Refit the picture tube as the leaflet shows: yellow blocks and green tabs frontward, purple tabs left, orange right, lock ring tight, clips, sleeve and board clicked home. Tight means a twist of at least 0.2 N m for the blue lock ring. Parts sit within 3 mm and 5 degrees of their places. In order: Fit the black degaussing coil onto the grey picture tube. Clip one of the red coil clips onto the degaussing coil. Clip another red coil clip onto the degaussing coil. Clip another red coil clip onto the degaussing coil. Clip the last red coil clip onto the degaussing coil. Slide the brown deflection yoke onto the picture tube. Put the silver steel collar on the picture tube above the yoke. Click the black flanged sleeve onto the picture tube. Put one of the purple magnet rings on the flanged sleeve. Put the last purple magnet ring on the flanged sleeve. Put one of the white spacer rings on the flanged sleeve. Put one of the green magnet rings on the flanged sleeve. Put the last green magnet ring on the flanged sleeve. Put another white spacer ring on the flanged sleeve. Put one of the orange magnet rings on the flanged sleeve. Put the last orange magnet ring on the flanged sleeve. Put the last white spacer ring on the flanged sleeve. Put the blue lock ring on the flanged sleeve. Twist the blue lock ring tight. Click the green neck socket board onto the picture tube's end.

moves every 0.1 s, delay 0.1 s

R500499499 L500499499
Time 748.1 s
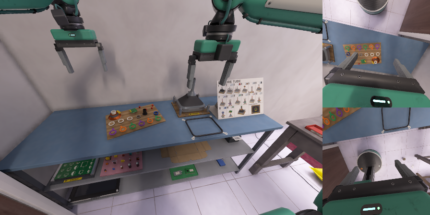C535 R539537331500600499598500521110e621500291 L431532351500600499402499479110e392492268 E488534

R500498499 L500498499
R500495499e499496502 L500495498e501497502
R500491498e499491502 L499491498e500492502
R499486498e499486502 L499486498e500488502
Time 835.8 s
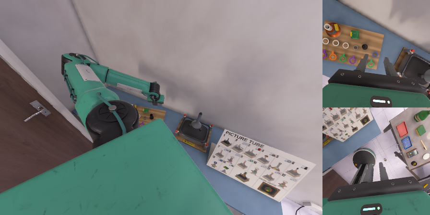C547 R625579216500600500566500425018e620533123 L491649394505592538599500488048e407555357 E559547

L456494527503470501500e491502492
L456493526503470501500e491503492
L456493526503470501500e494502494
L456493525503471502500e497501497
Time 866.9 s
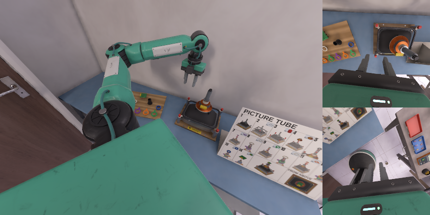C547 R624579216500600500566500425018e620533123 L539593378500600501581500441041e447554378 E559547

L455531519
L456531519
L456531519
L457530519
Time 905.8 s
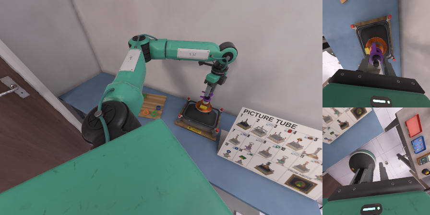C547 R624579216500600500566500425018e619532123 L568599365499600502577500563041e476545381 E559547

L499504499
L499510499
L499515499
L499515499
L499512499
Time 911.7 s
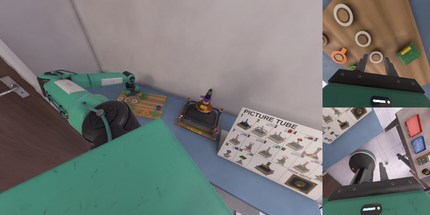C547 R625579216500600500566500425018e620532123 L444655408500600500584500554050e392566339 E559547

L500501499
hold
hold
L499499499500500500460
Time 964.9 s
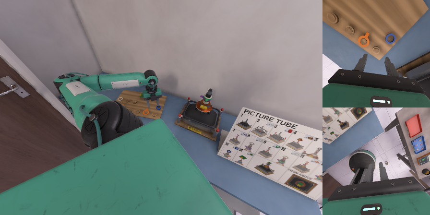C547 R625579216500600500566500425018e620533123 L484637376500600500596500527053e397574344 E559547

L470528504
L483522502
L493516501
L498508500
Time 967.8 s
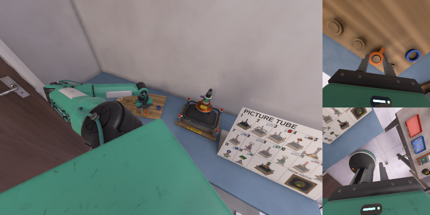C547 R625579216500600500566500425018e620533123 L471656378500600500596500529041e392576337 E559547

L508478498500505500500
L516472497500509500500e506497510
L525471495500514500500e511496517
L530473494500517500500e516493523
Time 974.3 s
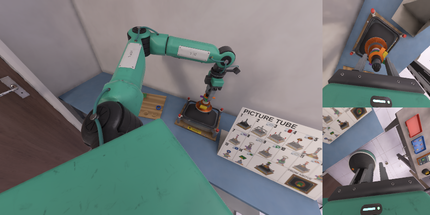C547 R624579216500600500566500425018e620532123 L568603364499600500491499400054e477537380 E559547

L498471499e500487497
L496461499
L490458501500498500500
L481464503500496500500
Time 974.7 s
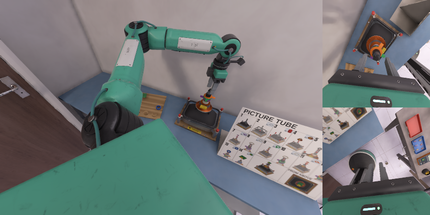C547 R624579216500600500566500425018e619532123 L567590365499600500491500400054e475533379 E559547

L468479505500492500500
L458496507500489500500
L452512508500488500500
L450520508500488500500
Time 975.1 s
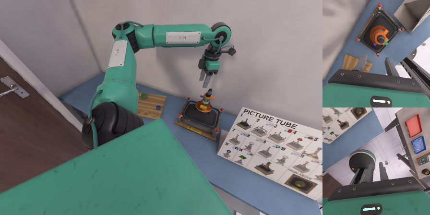C547 R624579216500600500566500425018e620532123 L553584367500600500504500400054e463534379 E559547

L449523508500487500500
L450523508500487500500
L450523508500488501500
L450523508500488501500
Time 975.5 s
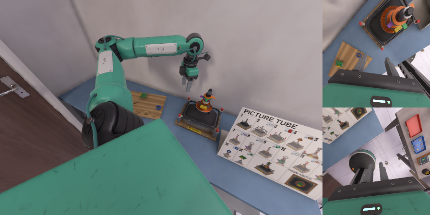C547 R625579216500600500566500425018e620532123 L530595371500600500524500403054e437548375 E559547

L450523508500487501500
L450523507500487500500
L450523507500487500500
L449523508500487500500e458534469
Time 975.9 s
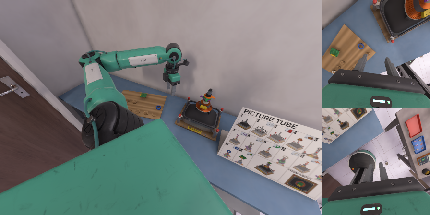C547 R625579216500600500566500425018e620532123 L512604374500600499539499408054e422558368 E559547

L450523508500487501500
L451523507500488500500
L450523507500488501500
L450522507501488500500e469523460
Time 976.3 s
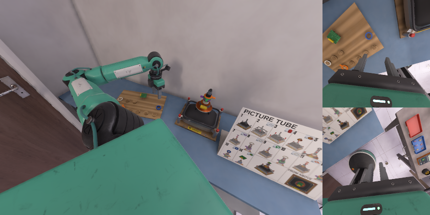C547 R625579216500600500566500425018e620533123 L491614377500600499556499417054e405572353 E559547

L451523508501487500500e470514460
L450524508500487500500e472504461
L450523508500487501500e475501463
L450522508500487501500e480507464
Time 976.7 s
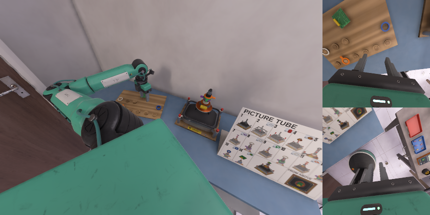C547 R625579216500600500566500425018e620533123 L470624381500600499570499429054e392578336 E559547

L450523508501487500500e483509464
L450523508501487500500e485508465
L450523507500488500500e488507468
L450523508500488500500e491507472
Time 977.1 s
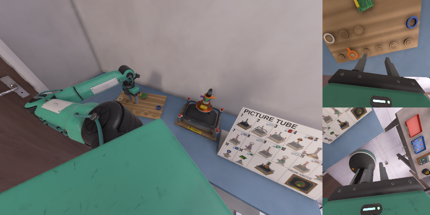C547 R625579216500600500566500425018e620533123 L449633385500600500582500443054e384581321 E559547

L450523508500487500500e492506474
L453522508501488500500e495507479
L460522506501490501500
L470522504500492501500e497497493
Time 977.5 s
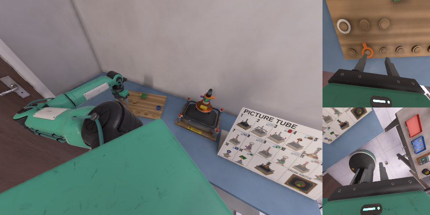C547 R625579216500600500566500425018e620532124 L429643388501600500591499458054e381584310 E559547

L482519502500495500500e496488498
L492515501e498490502
L498508499
hold
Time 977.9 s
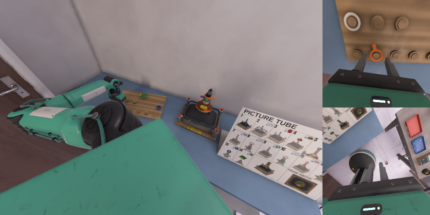C547 R625579216500600500566500425018e621533124 L423651389500600500593499464054e380581308 E559547

hold
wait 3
L500499500
hold
hold
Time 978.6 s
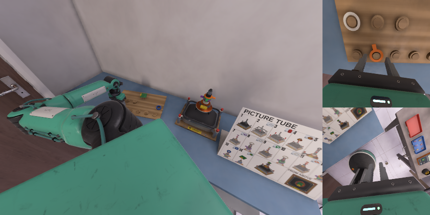C547 R625579216500600500566500425018e621533124 L423651389500600500593500464054e380581308 E559547

hold
L500502499
L500505500500501500500
L500508500
L501509500e500494505
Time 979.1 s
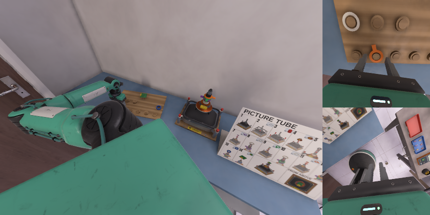C547 R625579216500600500566500425018e621533124 L423653389500600500593500463054e380582309 E559547

L500507500e499489506
L499504499e499489505
L499501499e499494502
hold
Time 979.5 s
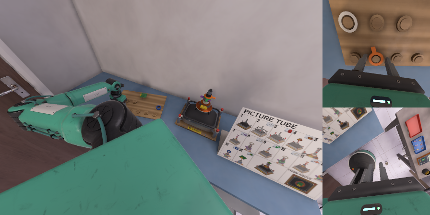C547 R625579216500600500566500425018e620533123 L423656389500600500593500463054e380578311 E559547

hold
hold
L500499499501500500460
L500499499501500500460
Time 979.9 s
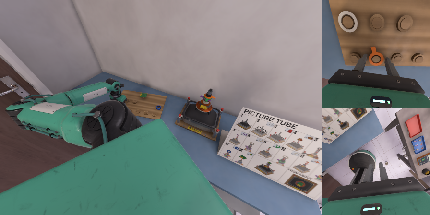C547 R625579216500600500566500425018e621532124 L423656389500600500593500463054e380578311 E559547

L500499499500500500460
L499499499500500500490
L499500499500500500490
L499499499500500500490
hold
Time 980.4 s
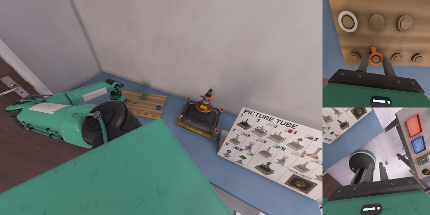C547 R625579216500600500566500425018e621532124 L423656389500600500593500463041e380578311 E559547

L500499500
hold
hold
hold
L500493499
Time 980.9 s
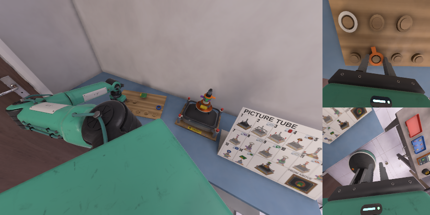C547 R625579216500600500566500425018e621532124 L423656389500600500593500463041e380577311 E559547

L502487498500501500500
L509480497500504500500e499495500
L519475495500508500500e500494504
L532474494500513500500e502492511
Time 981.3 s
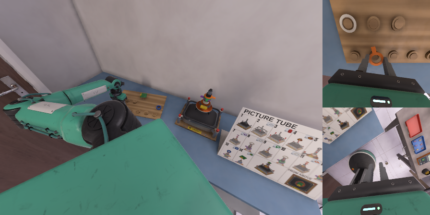C547 R625579216500600500566500425018e621533124 L426650389500600500591500459041e379576311 E559547

L541477492500517500500e504493516
L545478491500519500500e506493520
L545478491500519500500e508494523
L545477491500519500500e510494526
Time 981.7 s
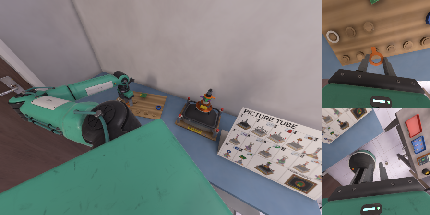C547 R625579216500600500566500425018e620533124 L443641386500600500579500438041e381573317 E559547

L546477490500519500500e512495528
L545477491500518500500e514494530
L545477491500518499500e518495532
L545478491499519500500e518495533
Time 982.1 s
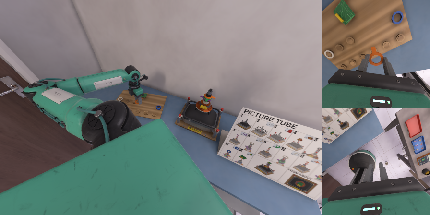C547 R625579216500600500566500425018e620532123 L462631383499600501559501419041e385570328 E559547

L545477491500519500500
L545478491500519500500
L546477491500519499500
L546477491500519499500
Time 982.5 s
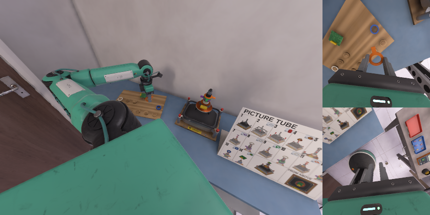C547 R625579216500600500566500425018e620532123 L482622379500600500534501406041e394567343 E559547

L546477491500519500500
L546477491500519500500
L545477491500519500500
L545477491500518500500
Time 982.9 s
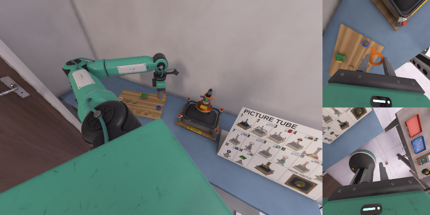C547 R625579216500600500566500425018e620532123 L501613376500600500507500400041e408562358 E559547

L545477490500518500500
L545478490500519499500
L545477491500519499500
L545477491500519500500e546481520
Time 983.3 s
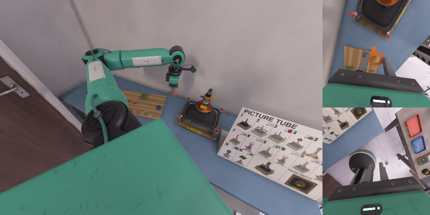C547 R625579216500600500566500425018e620532123 L521604373500600500480500402041e426556370 E559547

L545477491500519500500
L546476491500519500500
L545477491500518500500
L545477491500519499500
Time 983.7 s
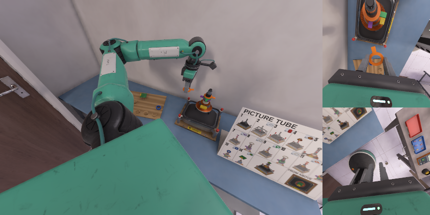C547 R625579216500600500566500425018e620532123 L542593369499600500451499413041e451547379 E559547

L545478491500519499500
L544478491500518499500
L541481491501517500500e545483500
L533490493501514500500e536488499
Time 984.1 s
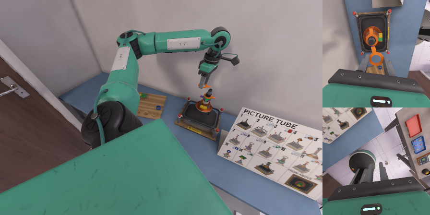C547 R624579216500600500566500425018e620532123 L559585366499600500432499427041e465542380 E559547

L524501495500510499500e525495499
L513510497500505499500
L504512499500502499500
L500508500500501500500
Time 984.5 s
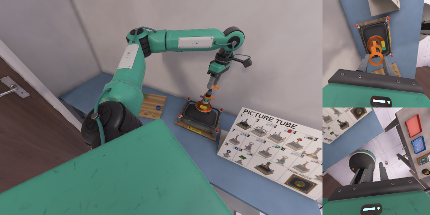C547 R624579216500600500566500425018e619532123 L568587365499600500423500436041e476539380 E559547

hold
hold
hold
hold
hold
